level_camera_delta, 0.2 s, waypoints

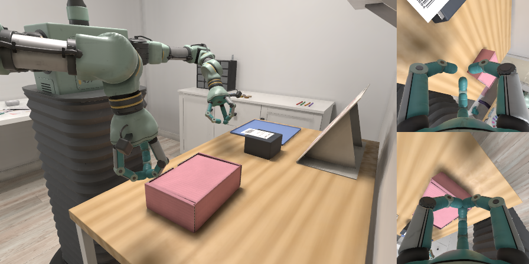R -107 254 437, 15 99 7, -90 11 43, 0, tips 0 -8 133, 7 3 133, -6 3 134. L 104 264 865, 20 77 -61, 61 -58 -54, 24, tips 0 20 133, 17 -10 133, -17 -10 133. Base. Camera 396, 0 33 94, 100 -1 0

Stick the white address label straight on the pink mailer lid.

R500500500t500503498i495497497m505497496 L524509510487501494499t500500500i500500500m500500500 B500500500
